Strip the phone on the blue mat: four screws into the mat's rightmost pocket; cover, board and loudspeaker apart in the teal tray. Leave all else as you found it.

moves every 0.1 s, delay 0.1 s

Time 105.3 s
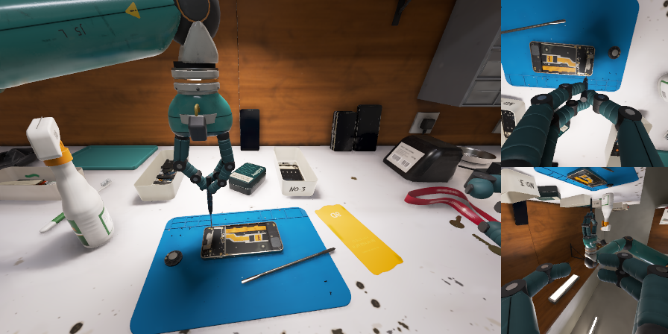C528 R553528287413500549451500413033t500474630i512525631m488524631e620518186 L481542320500600500400500490000t500509645i512493647m488502644e416497283 E499529

L501500497500553500500
L501500497500555500500
L501500497499556500500
L500500496499556500500
L499499497500555500500
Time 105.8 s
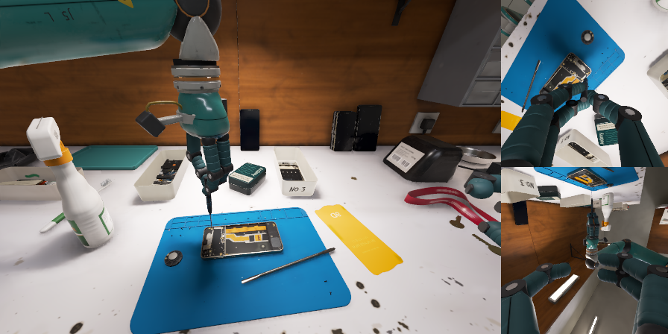C528 R553528287413500549451500413033t500474630i512525631m488524631e620518186 L482542318500600500437500578000t500509645i512493647m488502644e415492285 E499529

L498500497500555500500
L498501498499555500500
L497500498499555500500
L497500498500556500500
L497500499500556500500
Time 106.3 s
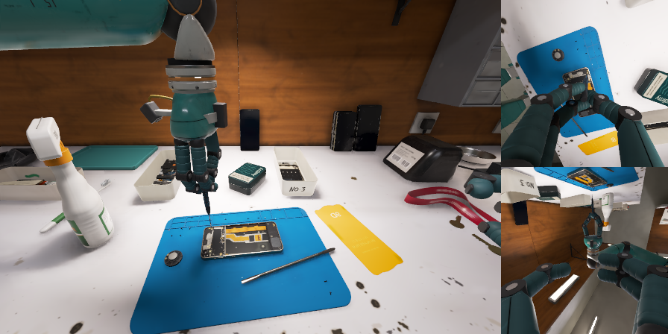C528 R553528287413500549451500413033t500474630i512525631m488524631e620518186 L480542317500600500535500594000t500509645i512493647m488502644e412487286 E499529

L496500501499555500500
L496500501499555500500
L497500501500555500500
L498499502500556500500
L497500502500556500500
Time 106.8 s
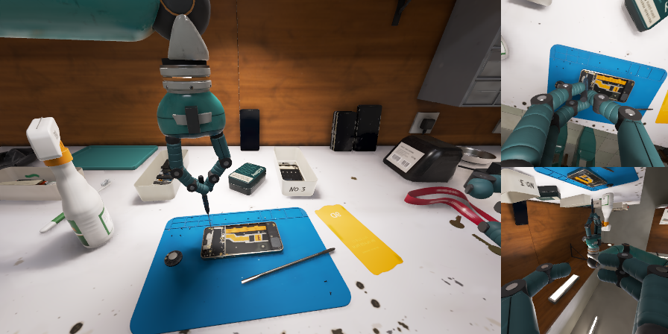C528 R553528287413500549451500413033t500474630i512525631m488524631e620518186 L479542317500600500598500518000t500509645i512493647m488502644e410483286 E499529

L498500503499555500500
L499500504499555500500
L500500504500556500500
L500500503500556500500
L501500503500555500500
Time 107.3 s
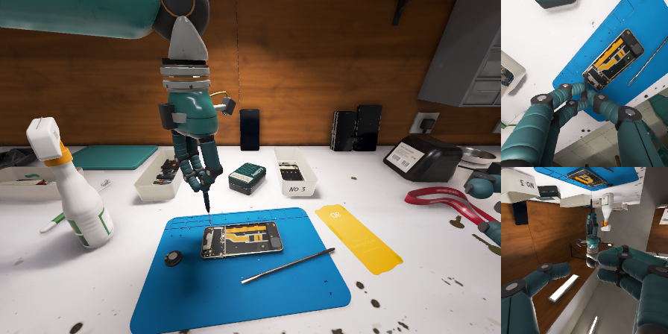C528 R553528287413500549451500413033t500474630i512525631m488524631e620518186 L478542319499600500565500424000t500509645i512493647m488502644e410479287 E499529

L502499503500555500500
L503500503499556500500
L503500502499556500500
L503500501500555500500
L503500501500555500500
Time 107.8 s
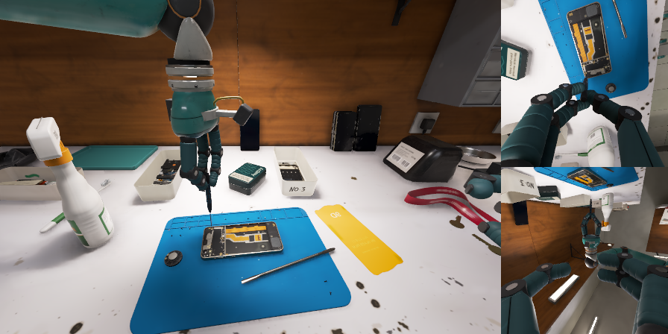C528 R553528287413500549451500413033t500474630i512525631m488524631e620518186 L479542320499600500468500405000t500509645i512493647m488502644e412477288 E499529

L503500500500553500500
L502500500500535500500
L501501500
L500501501499502500500
hold
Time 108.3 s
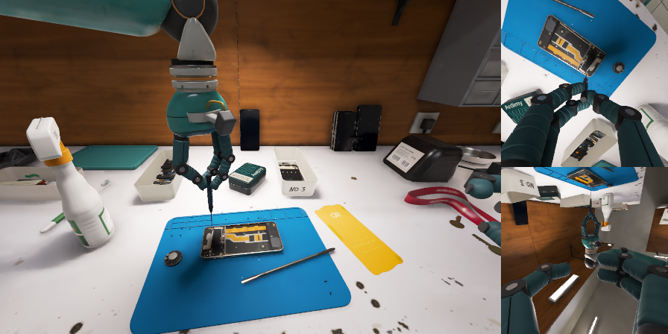C528 R553528287413500549451500413033t500474630i512525631m488524631e620518186 L480542320500600500419500442000t500509645i512493647m488502644e413475288 E499529

L500500500
hold
hold
L500502500
L499504500
L499504500
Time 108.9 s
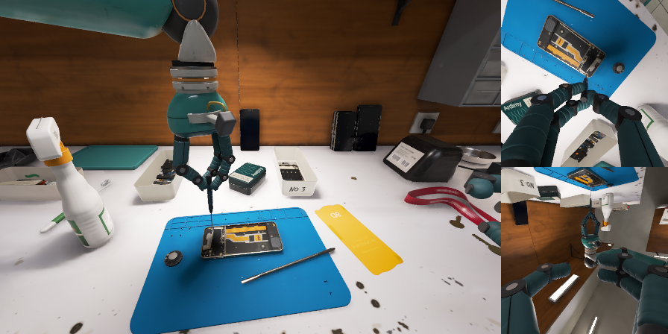C528 R553528287413500549451500413033t500474630i512525631m488524631e620518186 L480543320500600500419500442000t500509645i512493647m488502644e413475288 E499529

hold
L500502500
L500503500
hold
L500500500
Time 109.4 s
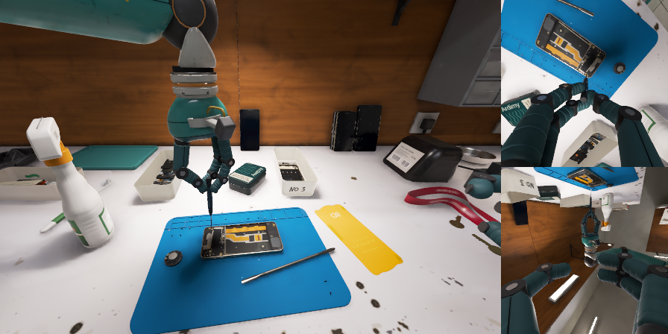C528 R553528287413500549451500413033t500474630i512525631m488524631e620518186 L480544321500600500419500442000t500509645i512493647m488502644e413476288 E499529

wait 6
L500499500
hold
hold
L500501500
hold
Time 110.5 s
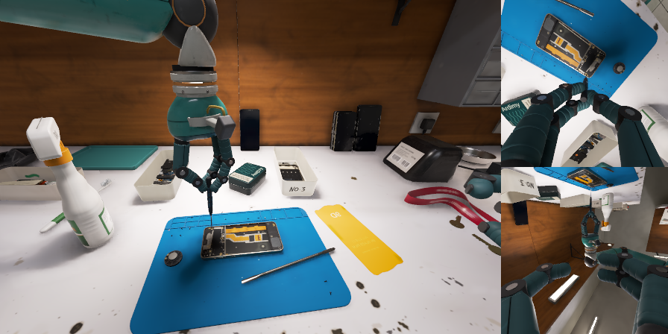C528 R553528287413500549451500413033t500474630i512525631m488524631e620518186 L480544320500600500419500442000t500509645i512493647m488502644e413476288 E499529

L500502500
L501502500
L500503500
L500500500
hold
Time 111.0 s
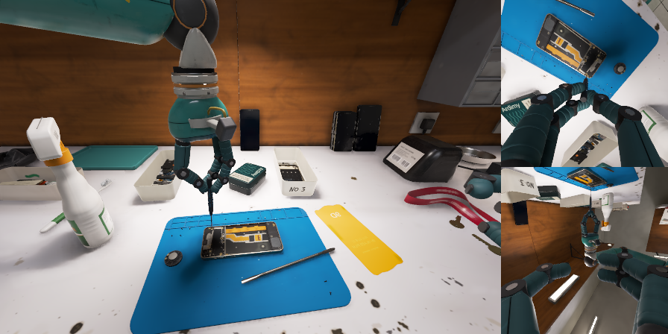C528 R553528287413500549451500413033t500474630i512525631m488524631e620518186 L480544321500600500419500442000t500509645i512493647m488502644e413476288 E499529

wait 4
L500500500
L500499500
hold
hold
L500501500
L500502500
L500503500
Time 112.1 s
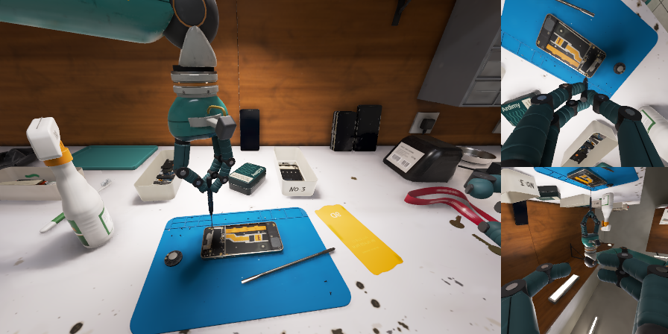C528 R553528287413500549451500413033t500474630i512525631m488524631e620518186 L480544321500600500419500442000t500509645i512493647m488502644e413476288 E499529

L500502500
L500502500
L500500500
hold
hold
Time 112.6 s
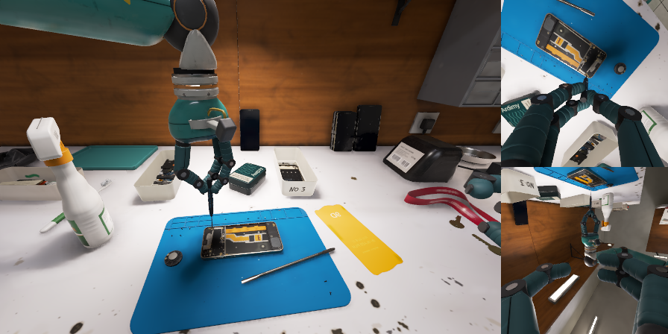C528 R553528287413500549451500413033t500474630i512525631m488524631e620518186 L480545321500600500419500442000t500509645i512493647m488502644e413477288 E499529

hold
hold
hold
L500496500
L500492500
